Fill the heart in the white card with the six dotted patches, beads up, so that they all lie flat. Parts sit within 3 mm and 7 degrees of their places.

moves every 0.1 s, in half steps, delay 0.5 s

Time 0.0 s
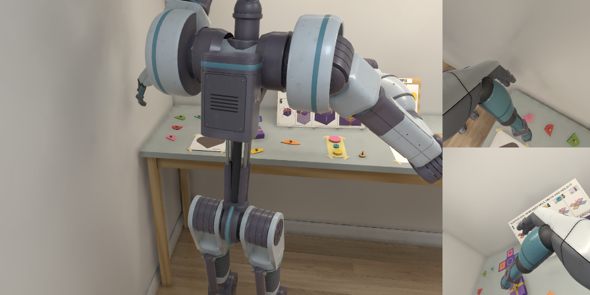C526 R594611649414535537540502591119t521486652i530630654m506630655e658636501 L433624634505580560575457550119t521513652i530370654m506370654e509475597

hold
Ri499500500m500498500
Ri497500500m500476498
Ri494500500m501446482
Ri493500499m502433454
Rm502450448
Rm502477462
Rm501494484
Rm501498492
Ri499499500m500500494
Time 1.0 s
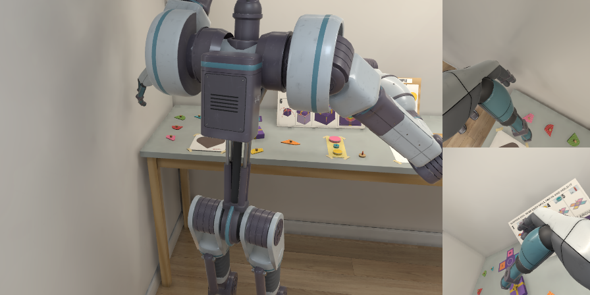C526 R594611649414535537540502591103t521486652i526629653m506591646e658636501 L433624634505580560575457550119t521513652i530370654m506370654e509475597

R500506500500500498500t500503501i499496500
R500516498499498494500t500507501i499493500
R501530498496496491500t500510501i500493499
R503542497493494487500t500511501i500493499
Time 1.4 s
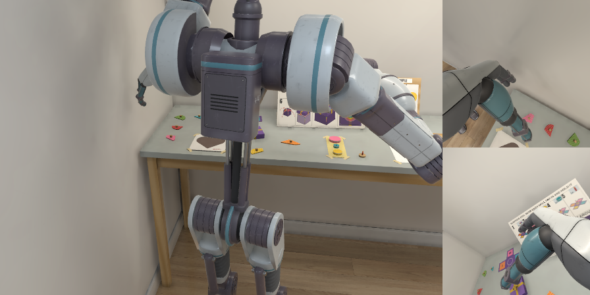C526 R594611649414535537540502591083t521486652i522625654m508554599e658636501 L433624634505580560575457550119t521513652i530370654m506370654e509475597

R503558495491492481500t500510500i500493499
R503570495492490475500t500511500i500492500
R503582495491488471500t500511500i500490497
R503590493490486467500t500510499i501489491
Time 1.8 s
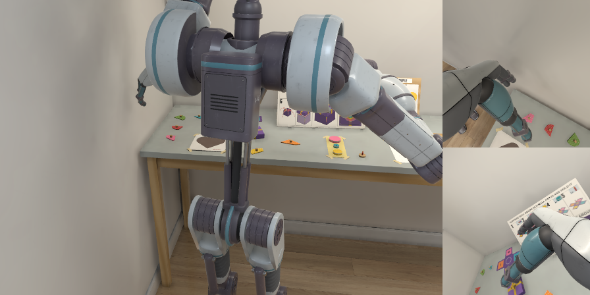C526 R594613648415537536540502592075t522491653i521618656m508555593e659636500 L433624634505580560575457550119t521513652i530370654m506370654e509475597

R502596491490486465500t500510493i502489485
R502598491490486465500t501511487i503491484
R502598491492486465500t502510483i502491489
R500596492492486465500t502506487i502491495
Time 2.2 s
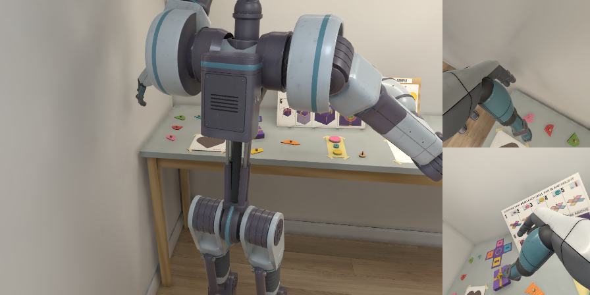C526 R594627647419552528534502594056t522504653i521608655m508555593e660634500 L433624634505580560575457550119t521513652i530370654m506370654e509475597

R500592492494488465500t501506492i501490499
R501584494495490468500t500508496i501490500
R501572494496490474500t500510498i501495500
R501558494497492478500t500508499i500495500
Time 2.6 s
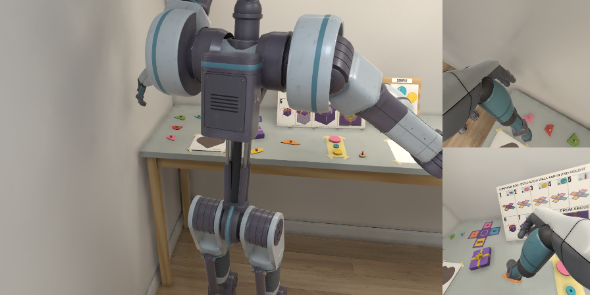C526 R595649645432572516524501597034t523519644i524593638m508555593e661633502 L433624634505580560575457550119t521513652i530370654m506370654e509475597

R501542496498494484500t500507500i500497500
R500528498500496490500t500507500e499498506
R500514498501498494500t501501499i501495498m500500498
Rt500497500i500499500m500500499
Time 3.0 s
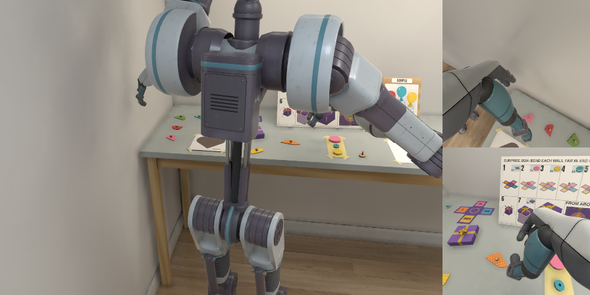C526 R596668643450586508516500599020t524528634i526581635m508555593e660634504 L433624634505580560575457550119t521513652i530370654m506370654e509475597

Rt500499500
Rt500503501i500502501m500500501
R500500502i500501500
R492502502t501505498i501495498m500500499
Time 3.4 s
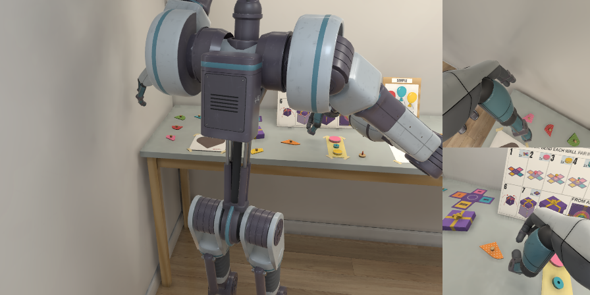C526 R597677642459591505512500599009t524537633i526578635m508555593e659635505 L433624634505580560575457550119t521513652i530370654m506370654e509475597

R478502503t500502500i500501500m500500501
R461502507i500501500
R447504509m500500501
R437512511498500500500
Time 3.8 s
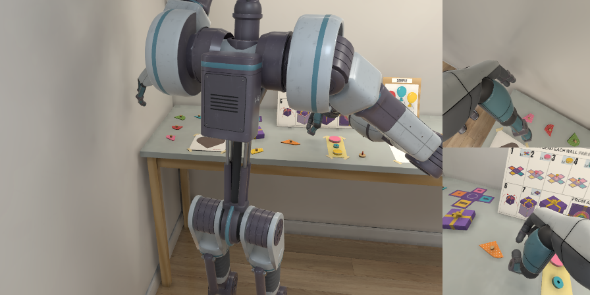C526 R597677642459591505512500599008t524537634i526577635m508554593e659634505 L433624634505580560575457550119t521513652i530370654m506370654e509475597

R434520509
R448530508
R470542505
R488542501
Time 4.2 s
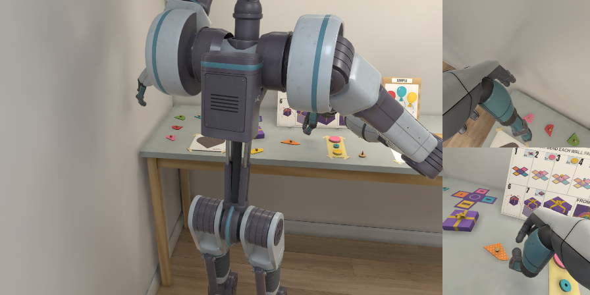C526 R591677643459591505512500599006t525539633i527577635m508554593e657636507 L433624634505580560575457550119t521513652i530370654m506370654e509475597

R498534499
R500522500
R500514500
R500508500
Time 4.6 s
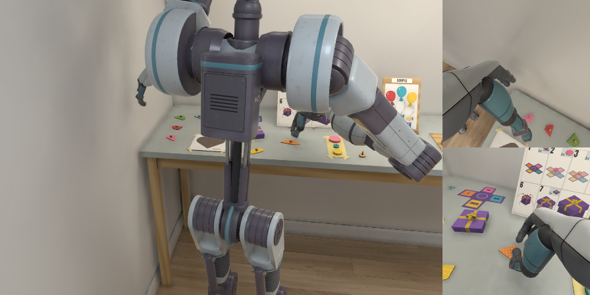C526 R579682645459591504512501599006t524540634i527577635m508555593e650642512 L433624634505580560575457550119t521513652i530370654m506370654e509475597

hold
hold
hold
R500502500
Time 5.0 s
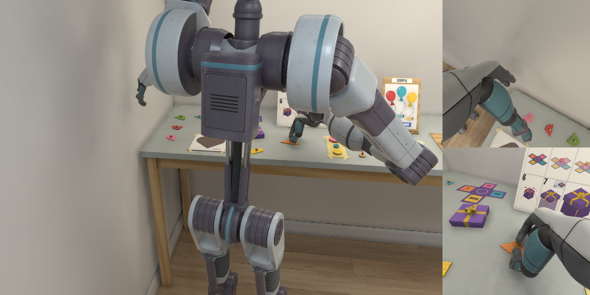C526 R578689645459591504512500599006t524540634i527577635m508555593e648645511 L433624634505580560575457550119t521513652i530370654m506370654e509475597

R500504500
R500504500502500500500
R500504500
R500504498
R500504500
R500504500
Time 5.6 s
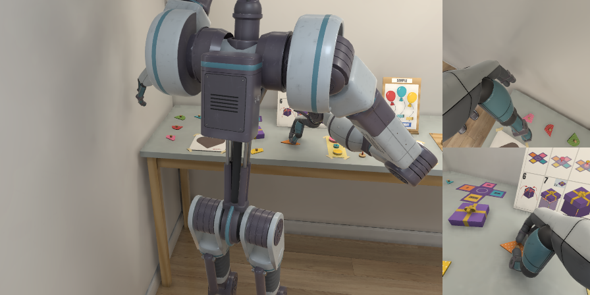C526 R578690645459591504512500599006t524540634i527577635m508555593e647645511 L433624634505580560575457550119t521513652i530370654m506370654e509475597

R500504500
R500504500
R500506500
R500500500t499499500
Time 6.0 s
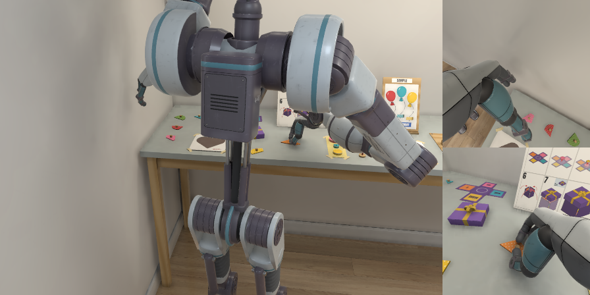C526 R578690645459591505512499599006t524540634i527577635m508555593e647646511 L433624634505580560575457550119t521513652i530370654m506370654e509475597

R500498500
hold
hold
hold
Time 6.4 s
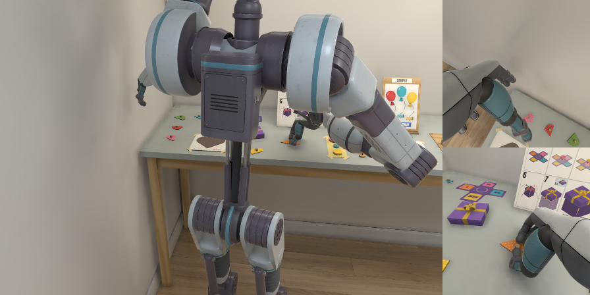C526 R578691645459591505512499599006t525540633i527577635m508555593e647646511 L433624634505580560575457550119t521513652i530370654m506370654e509475597

hold
hold
R500502500t500502500i500499500
Rt500505500i500496500
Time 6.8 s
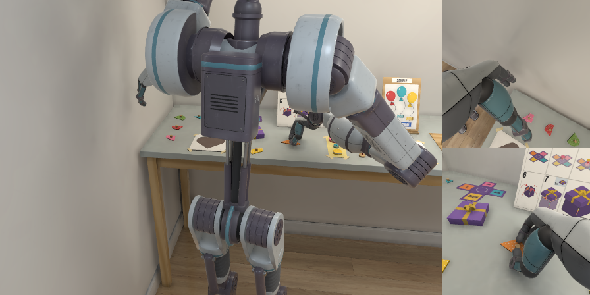C526 R578691645459591505512500599006t524539633i527577635m508555593e647646511 L433624634505580560575457550119t521513652i530370654m506370654e509475597

hold
Rt500504500i500495500
Rt500503500i500495500
Rt500498500i500500501
Rt500500499i500499499m500500499
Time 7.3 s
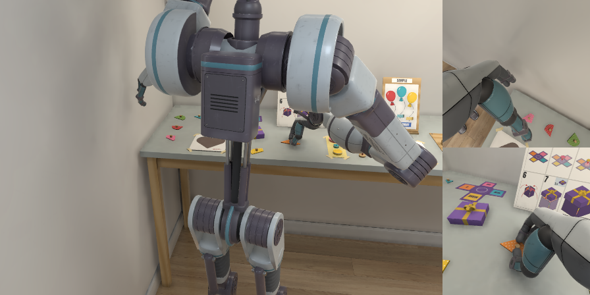C526 R578691645459591505512500599005t524540633i527577635m508554593e647646511 L433624634505580560575457550119t521513652i530370654m506370654e509475597

Rt501502498i501497498m500500496
Ri501497498
Rt500502499i500498499m500500496
Rt500502500m500500496
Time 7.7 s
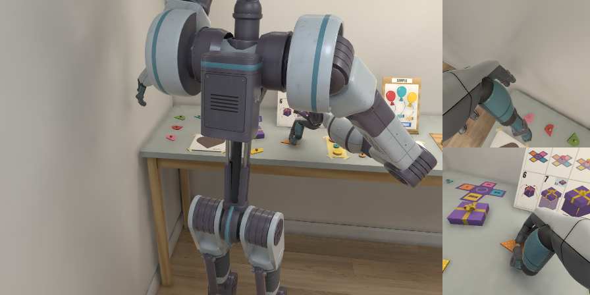C526 R578691645459591505512500599000t524543633i527573636m508554593e647646511 L433624634505580560575457550119t521513652i530370654m506370654e509475597

Rm500500496
Rm500500496
hold
hold
R500502500
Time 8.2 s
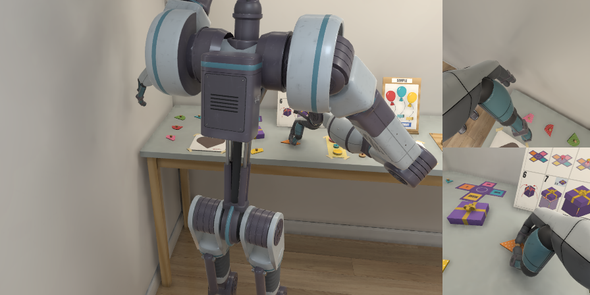C526 R578691645459591505512500599000t524544632i527572635m508555589e647646511 L433624634505580560575457550119t521513652i530370654m506370654e509475597

hold
hold
R500496500t500502499i500498499
R500486500m500500499
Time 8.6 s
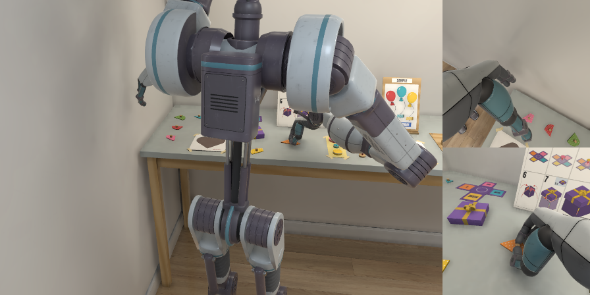C526 R578691645459591505512500599000t524544633i527572635m508555584e647646511 L433624634505580560575457550119t521513652i530370654m506370654e509475597

R500472500500504500500
R500462500500506498500
R498448499500510500500
R498434500500514500500
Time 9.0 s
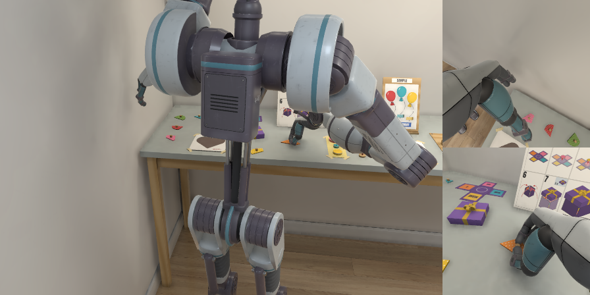C526 R578691645459591505512500599000t524544633i527572635m508555584e647646511 L433624634505580560575457550119t521513652i530370654m506370654e509475597

R498422499500518500500
R500416498500520500500
R500424500500520500500t500503499i500497499
R500440500500516498500m500500498e501492520
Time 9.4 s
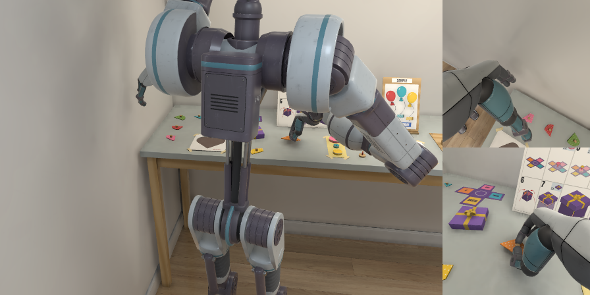C526 R578685645460591506515500599000t524544633i527572635m509555583e647645511 L433624634505580560575457550119t521513652i530370654m506370654e509475597

R498458500500510498500t501504499i501496499m500501497
R500472500500506500500i501495498
R500488500t501502499i501497499m500501498
R500496500t500501499i500498499m500500501
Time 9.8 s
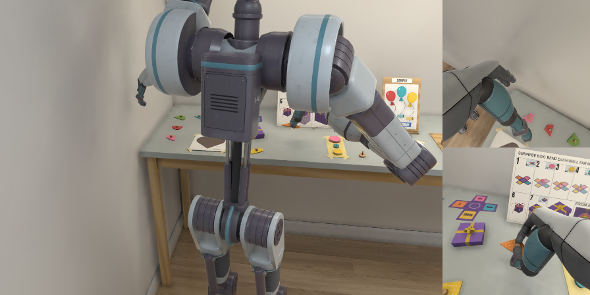C526 R578668645460591512528499596000t524544633i527572635m509555583e647645512 L433624634505580560575457550119t521513652i530370654m506370654e509475597

hold
Rm500499503
hold
B500497502
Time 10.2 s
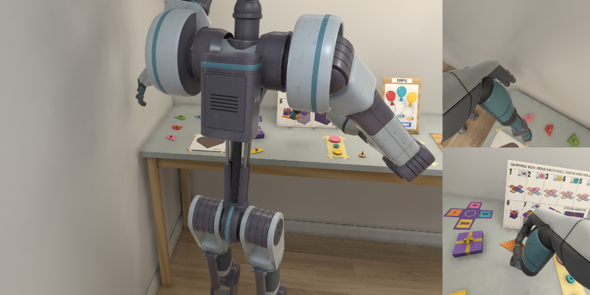C526 R578660645462591515535499594000t524544633i527571635m509556580e647644515 L433624634505580560575457550119t521513652i530370654m506370654e509475597

B501493506
B502487512
B502481516
B503476520
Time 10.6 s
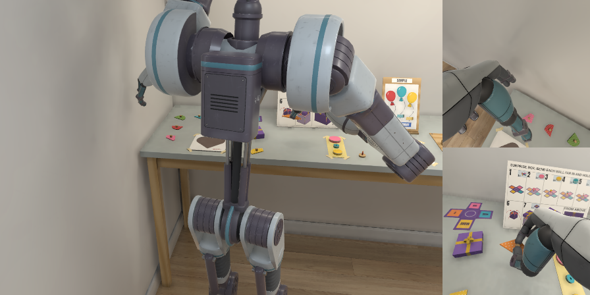C526 R578660645462591515535499594000t524544633i527571635m509555582e647644515 L433624634505580560575457550119t521513652i530370654m506370654e509475597

B504473523
B504470527
B504467529
B505464531
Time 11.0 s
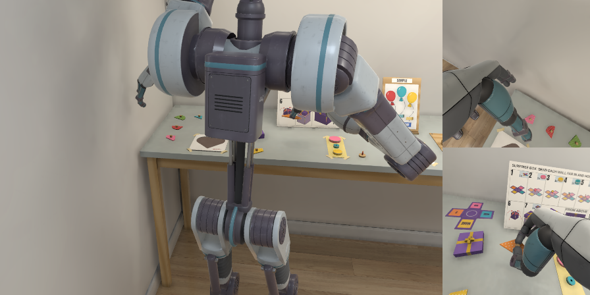C526 R578660645462591514533499594000t524544633i527571635m509555583e649644517 L433624631504580560574457552119t521513652i530370654m506370654e510475596

B505463532
B505463533
B505463532
B505464531
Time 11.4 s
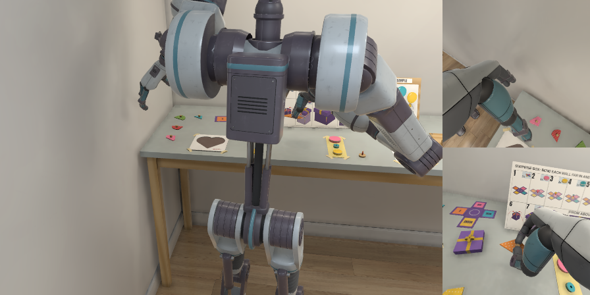C526 R580660646461591511526499597000t524544633i527571635m509555583e659644523 L436624622499580561570457557119t521513652i530370654m506370654e515475593

B505467529
B504470527
B504473524
B503477520
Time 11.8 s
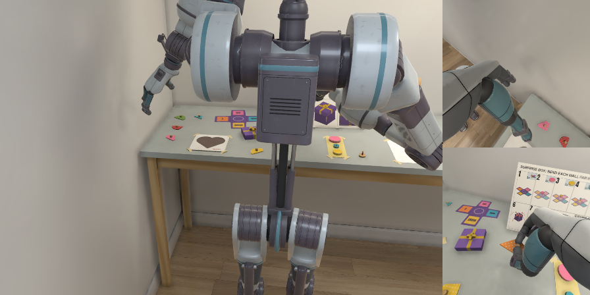C526 R581660648460591507517499599000t524544633i527571635m509555583e672644533 L441624610493580560564457564119t521513652i530370654m506370654e521475589

B502481516
B501487511
B501492507
B501497504
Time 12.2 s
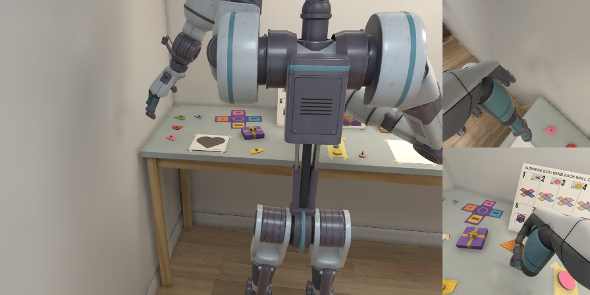C526 R583660650459591504508499600000t524544633i527571635m509555583e683644543 L446624600488580559559457569119t521513652i530370654m506370654e528475585

B500500507
B500501515
B501501526
B502502537
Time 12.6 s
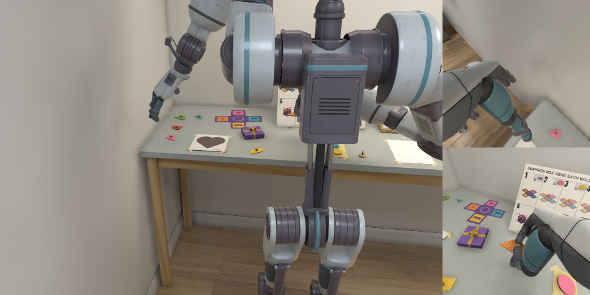C526 R583660650459591502504499600000t524544633i527571635m509555583e689644549 L449624595485580559556457571119t521513652i530370654m506370654e532475584

B503502546
B503502554
B503502561
B503503568
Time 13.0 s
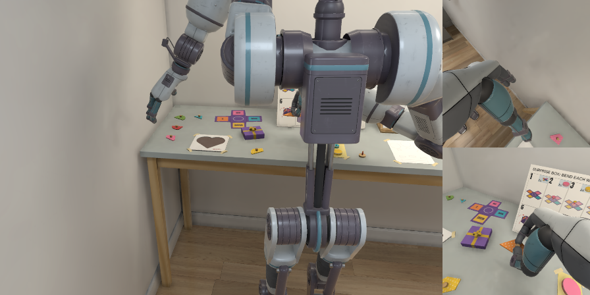C526 R578660651459591501501499600000t524544633i527571635m509555583e688644552 L446624591484580558553457573119t521514652i530370654m506370654e531475583

B503504574
B503504578
B504504580
B504503582
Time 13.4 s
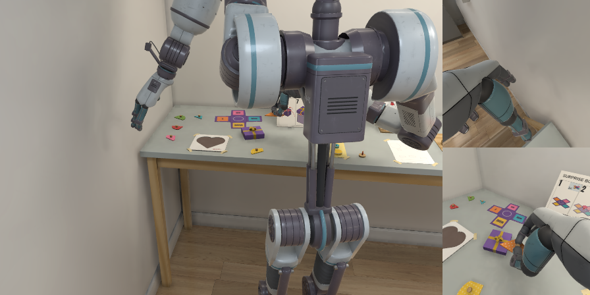C526 R555660652459591495486500599000t524544633i527571635m509555583e679644568 L433624573476580555542457580119t521514652i530370654m506370654e519475578

B504503582
B504504581
B504504579
B503504576
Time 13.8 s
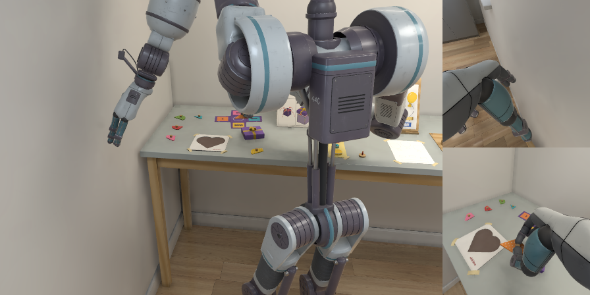C526 R520660646461591486465500594000t524544633i527571635m509555583e660644591 L418624542464580549524457587119t521514652i530370654m506370654e501474566

B503503571
B503503564
B503502557
B502502549
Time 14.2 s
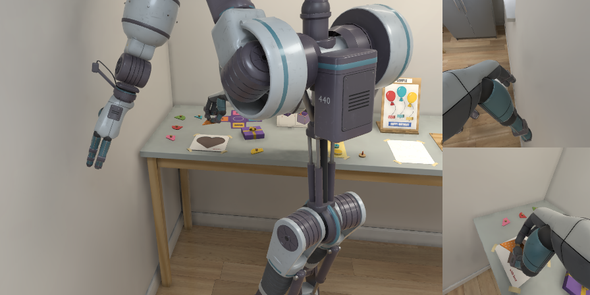C526 R484660631466591477444500583000t524544633i527571635m509555583e633644611 L410624506453580539502457590119t521514652i530370654m506370654e485474549

R500500502500500500500 B502502541
R500500500 B502502531
B501501521
B500500511
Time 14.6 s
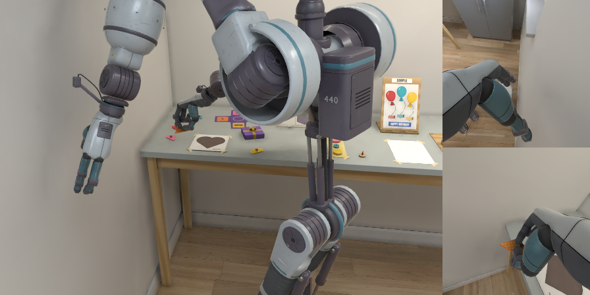C526 R457660612471591471428500569000t524544633i527571635m509555583e606644623 L410624475447580529484457589119t521513652i530370654m506370654e475474531

hold
hold
hold
hold
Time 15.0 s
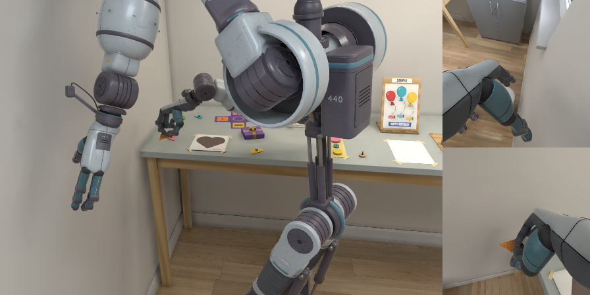C526 R444660599475591468421500561000t524544633i527571635m509555583e589644628 L412624457444580522474457586119t521513652i530370654m506370654e470475520

hold
R505502505
R516506515
R528512524
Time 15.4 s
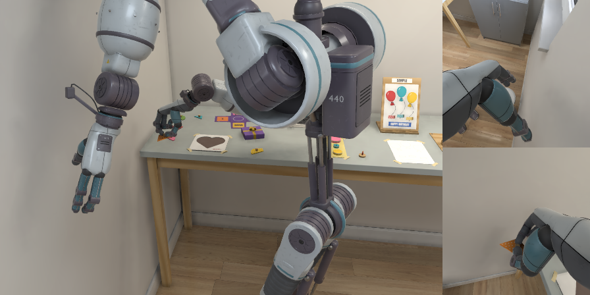C526 R444660598475591468420500560000t524544633i527571635m509555583e587644628 L413624456443580522473457586119t521514652i530370654m506370654e470475518

R538516532
R549520540
R557522548
R566522554500498500500
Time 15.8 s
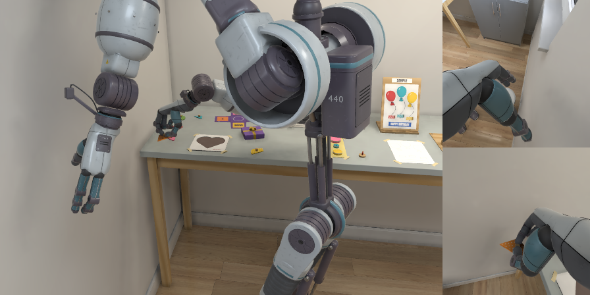C526 R444660599475591468420500560000t524544633i527571635m509555583e587644628 L413624456443580522473457586119t521514652i530370654m506370654e470475519

R572520563
R575516564e590450524
R575514564
R575514564498498500500t501502500m500500501
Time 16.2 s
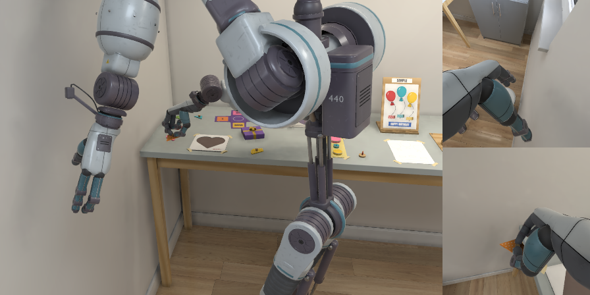C526 R453664606475591468420500560000t524544633i527571635m509555583e597642630 L413624456443580522473457586119t521514652i530370654m506370654e470475518

R574522563
R572526563t501503500i501497499
R570532560500500498500t501503499i501497498m500500499
R562536555
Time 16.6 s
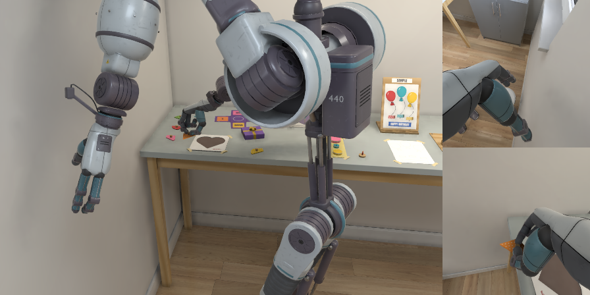C526 R468668620475591468420499559000t524544633i527571635m509555583e616635634 L413624456443580522473457586119t521514652i530370654m506370654e470475518

R554540547i500497498
R541538535
R531534526500498500500t500503499
R515526513t500502499
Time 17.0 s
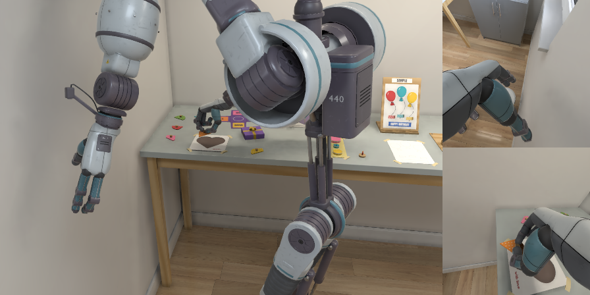C526 R484673633475591467419499559000t525544633i527571635m509555584e633623637 L413624456443580522473457586119t521514652i530370654m506370654e470475518

R505522505
Rm500500501
R500504500i500498499
hold
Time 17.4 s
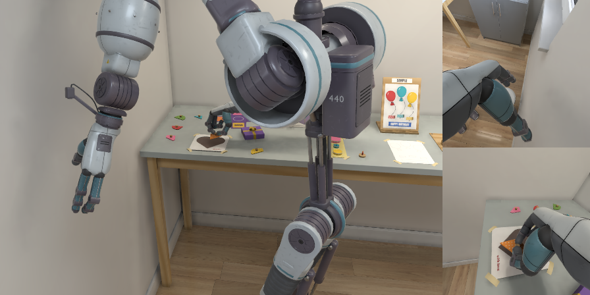C526 R494681642476591467419500559000t525544633i527571635m509555583e643615638 L413624456443580522473457586119t521514652i530370654m506370654e470475518

hold
R497514503502502501500
R491528506505502505500
R493528506506502507500
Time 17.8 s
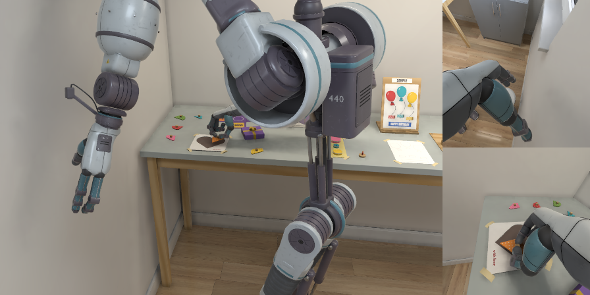C526 R496684643476591467418500558000t525544633i527571635m509555583e644615637 L413624456443580521473457586119t521514652i530370654m506370654e470475519

R497518503506500507500
R500512500
R502510500502500501500
R500506500
hold
